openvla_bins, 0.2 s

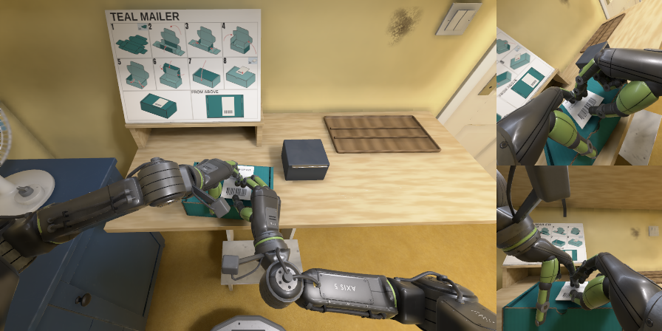R -21 63 541, -53 -22 82, 35 -94 -3, 19, tips 15 29 124, 23 63 125, 6 63 125, -10 40 66, -21 40 59. L -58 69 575, 10 56 82, -51 74 -44, 96, tips 15 10 124, 24 -104 125, 6 -105 125, -10 -40 66, -22 -40 59. Base. Head 0 49. Camera 1411, 0 -66 -75

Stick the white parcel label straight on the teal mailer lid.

128 131 125 128 128 128 49 128 128 128 128 128 128 128 128 128 128 128 128 128 128 128 128 128 128 128 128 128 255 128 128 128 128 128 128 128 128 128 128 128 128 128 128 128 128 128 128 128 128
